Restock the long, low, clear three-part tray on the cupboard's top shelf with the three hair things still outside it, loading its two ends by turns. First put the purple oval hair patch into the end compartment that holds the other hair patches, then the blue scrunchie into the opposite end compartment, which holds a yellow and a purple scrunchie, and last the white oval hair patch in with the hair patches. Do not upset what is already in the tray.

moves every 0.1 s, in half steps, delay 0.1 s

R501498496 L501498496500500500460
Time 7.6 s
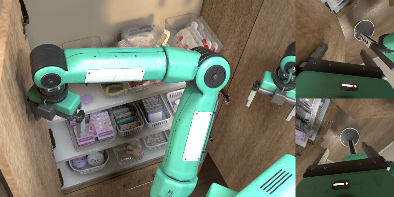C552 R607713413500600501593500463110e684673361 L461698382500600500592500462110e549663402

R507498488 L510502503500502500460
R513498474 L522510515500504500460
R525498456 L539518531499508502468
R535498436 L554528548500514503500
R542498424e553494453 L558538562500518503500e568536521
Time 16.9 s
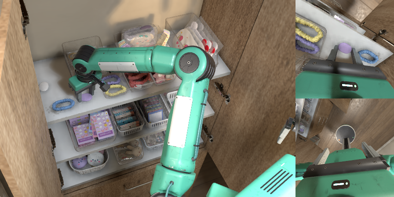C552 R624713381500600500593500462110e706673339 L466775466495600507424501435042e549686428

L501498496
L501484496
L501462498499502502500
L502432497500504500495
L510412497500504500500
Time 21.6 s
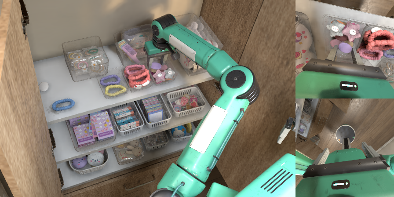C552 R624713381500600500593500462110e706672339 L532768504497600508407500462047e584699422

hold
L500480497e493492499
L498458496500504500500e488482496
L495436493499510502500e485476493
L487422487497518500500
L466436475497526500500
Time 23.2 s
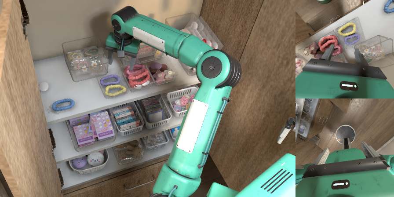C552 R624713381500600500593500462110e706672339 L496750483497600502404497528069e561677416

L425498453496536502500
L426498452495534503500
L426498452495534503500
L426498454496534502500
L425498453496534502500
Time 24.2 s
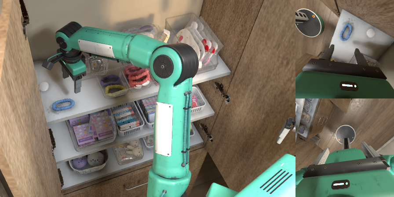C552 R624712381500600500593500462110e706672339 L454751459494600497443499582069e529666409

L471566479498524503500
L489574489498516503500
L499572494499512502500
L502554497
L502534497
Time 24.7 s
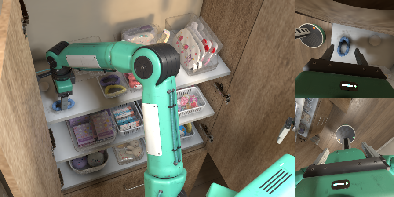C552 R624713381500600500593500462110e706673339 L446769455492600496461500592069e519669411

L501516496
L501506496
hold
L502500497
hold
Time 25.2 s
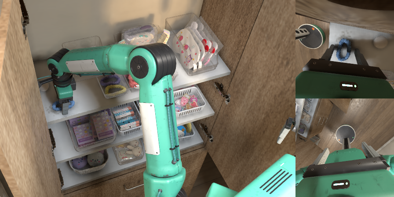C552 R624712381500600500593500462110e706673339 L446774455492600497462500592069e517671413

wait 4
L502496497
hold
hold
hold
L507496498
L511496499500500500461
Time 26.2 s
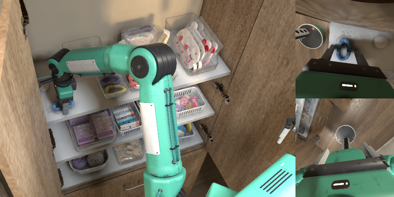C552 R624713381500600500593500462110e706673339 L447774455492600497462500592069e518671413

L510498497
hold
hold
L502494497
L509482502500502500500
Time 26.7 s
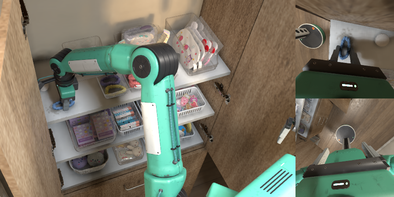C552 R624713381500600500593500462110e706673339 L448774455492600496462500592032e519671413

L521466509
L541448519500504500500
L560440530500504500497
L579448539500506500500
L588466544500506500500
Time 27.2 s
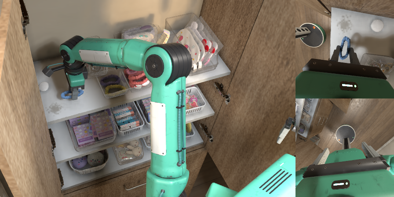C552 R624712381500600500593500462110e706673339 L458763461492600496465500594031e527668410

L591482549500506500496
L588492550501506498509
L585496547501506498500
L571500539500504500500
L542500521
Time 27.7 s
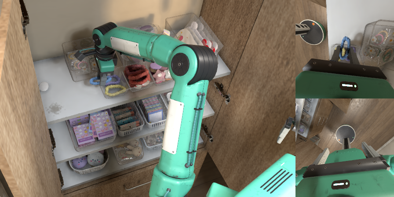C552 R624713381500600500593500462110e706672339 L483760475492600497470501596030e543669411

hold
hold
hold
L510500503
L523502510500502500500
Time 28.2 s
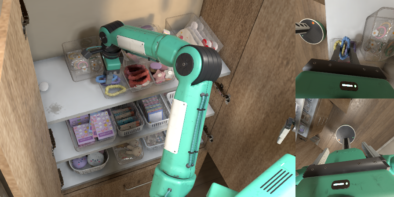C552 R624712381500600500593500462110e706672339 L486760477492600497471501596030e546670412

L521502509
L516500505503502500500
hold
L504498495
L502498497
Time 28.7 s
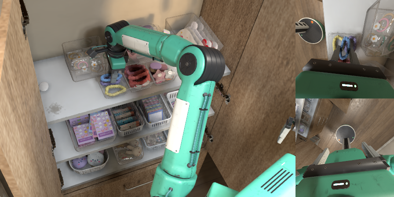C552 R624713381500600500593500462110e706672339 L490761479492600498472500596030e548670412

hold
hold
hold
hold
L504506498
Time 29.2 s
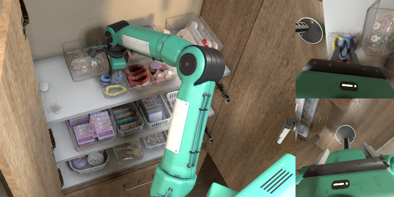C552 R624713381500600500593500462110e706672339 L490761479492600498472500596030e548670413

L507516501
L510526503
L509530502
L506526499
L502518497500500500520
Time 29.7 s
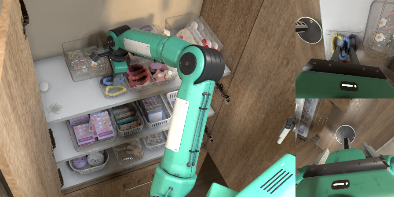C552 R624713381500600500593500462110e706672339 L492768481492600498472500596030e549672415

L501508496
hold
L501498496
hold
hold
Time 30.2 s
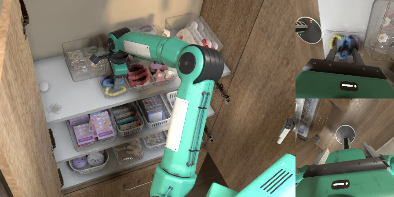C552 R624713381500600500593500462110e706672339 L492770480492600498472500596050e549673416

hold
L498480496
L496460492
L486438482500498503500
L473422473498498506500
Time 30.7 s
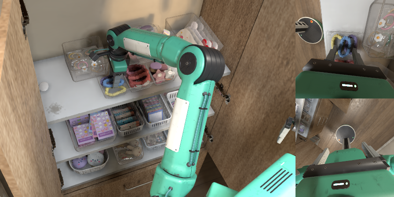C552 R624713381500600500593500462110e706672339 L491764480492600498472500596050e549672414

L455418470498498506500
L436426472498496506510
L416450477497496508500
L403472484497496508500
L396488489497496508500
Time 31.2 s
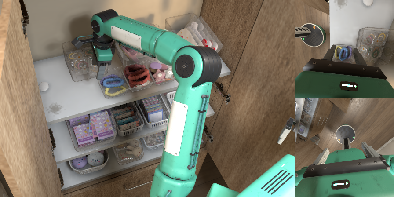C552 R624712381500600501593500462110e706672339 L474746473485599495469500595060e545667409

L398496491497496508500
L398500491498496509500
L401502490498496509500
L408514494498496509500
L416528500498496509500
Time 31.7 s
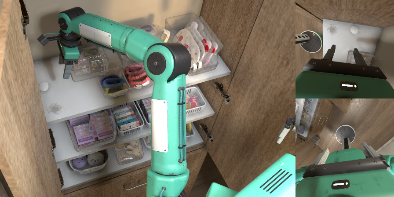C552 R624712381500600500593500462110e706673339 L443747472479597491465500594060e524674417

L429542505498498506500
L443552508498498506500
L454556510499498507500
L464554510
L475542506500500503500
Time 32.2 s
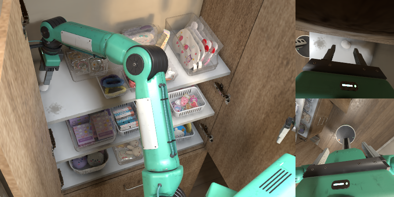C552 R624713381500600500593500462110e706673339 L427762475474596489463500593060e513685425

L485528503
L493512502
L498502499502498501500
L501500496
L501498496
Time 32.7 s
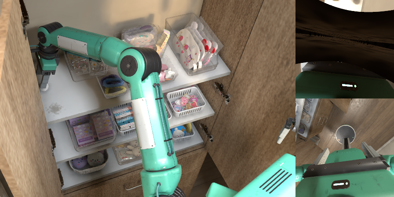C552 R624713381500600500593500462110e706673339 L424767476473596489462500592060e511688427

hold
hold
L505514494
L512528492
L511530493
L507526495
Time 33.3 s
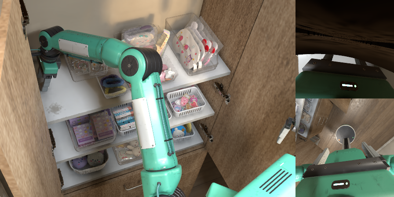C552 R624713381500600500593500462110e706673339 L425771476473596489462500592060e511689428

L504516495
L501506496
L501502496
hold
hold
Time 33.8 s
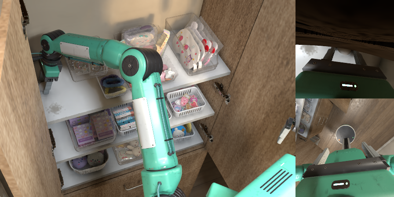C552 R624713381500600500593500462110e706673339 L426774476473596489462500592060e512690429

L501502496500500500470
hold
hold
hold
L501500498
L509488495500504500500
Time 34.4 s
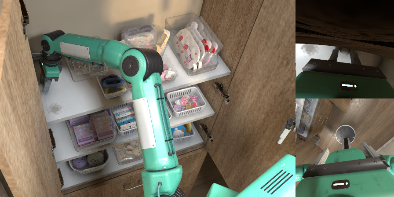C552 R624713381500600500593500462110e706673339 L426774475473596489462500592036e511690429

L523470490500510500500e519468482
L545444482502516501500
L561426474502522501495
L571418475500526500500
L576422481498530499500
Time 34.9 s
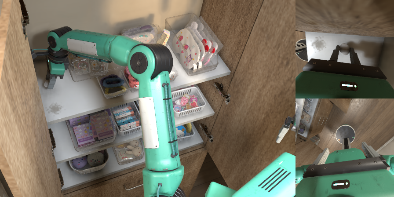C552 R624713381500600500593500462110e706672339 L434764473472596493473499596034e520679422

L583438495498532499500
L591456508500534500500
L596474520500534500500
L602486529498536499500
L604494534498536499500
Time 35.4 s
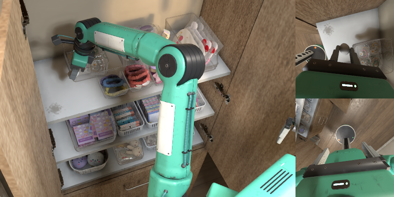C552 R624713381500600500593500463110e706672340 L459750473470595502505500600033e536666409

L604496534501536498500
L604498534501536498500
L604498534500536500500
L604498536500536500500
L604496536501536498500
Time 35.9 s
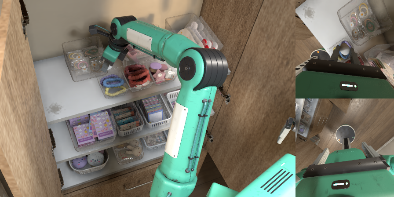C552 R624713381500600500593500462110e706672339 L487749483473596511539500592033e548663403

L604496536501538498500
L602498535500536500500
L602498535500536500500
L602500535501536498500e538516507
L594508536501536498500e536522516
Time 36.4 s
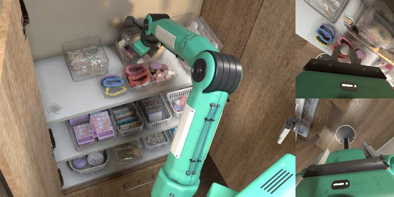C552 R624713381500600500593500462110e706672339 L516749494478596520568501573033e556663400

L580518538500532500500e520522523
L554522532500524500500e510520526
L524522521500514500500e509520525
L507516511501508498500e505514519
L503506502
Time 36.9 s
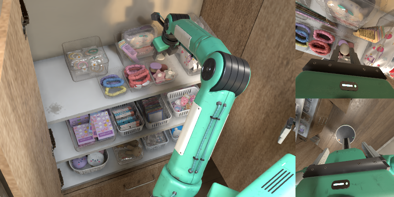C552 R624713381500600500593500462110e706673339 L535754503484596525585501553033e562667404

L500500497
L500500497
hold
hold
hold
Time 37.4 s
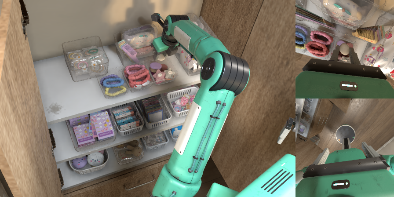C552 R624713381500600500593500462110e706672339 L535755504485596525585500552033e562668405

hold
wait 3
L498498496
hold
hold
hold
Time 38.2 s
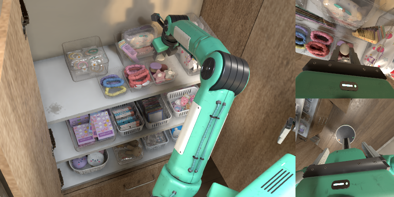C552 R624713381500600500593500462110e706672339 L535755504485596525585500552033e562668405

L494508495
L491520493
L492530494
L495534496
L498530496e509518517
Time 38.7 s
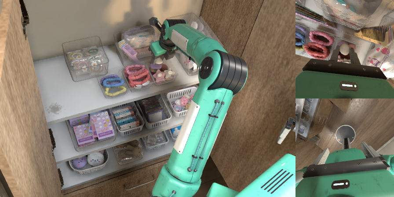C552 R624713381500600500593500462110e706672339 L533762503485596525585500552033e561669407

L500522497500500500513e512516514
L501512496
hold
hold
hold
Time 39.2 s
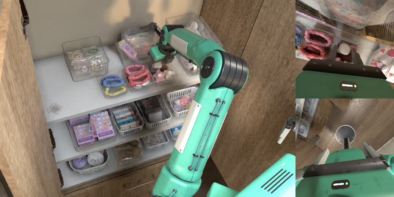C552 R624713381500600500593500462110e706672339 L533765503485596525585500552046e563671408

hold
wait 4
L501498498
hold
hold
hold
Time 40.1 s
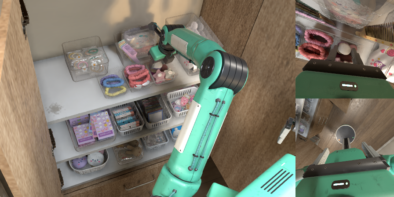C552 R624713381500600500593500462110e706672339 L533765503485596525585500552046e563671408

L499480494
L502460491
L509438476
L516428457500500500533
L525426436
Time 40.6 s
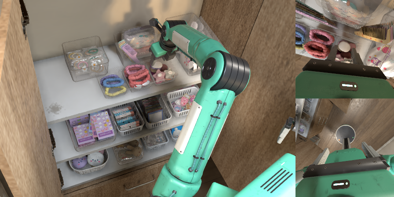C552 R624713381500600500593500462110e706672339 L534758502485596525585500552046e563668404

L529436421
L532448421
L530458427e532484431
L522472443e530492450
L513482464e518498471
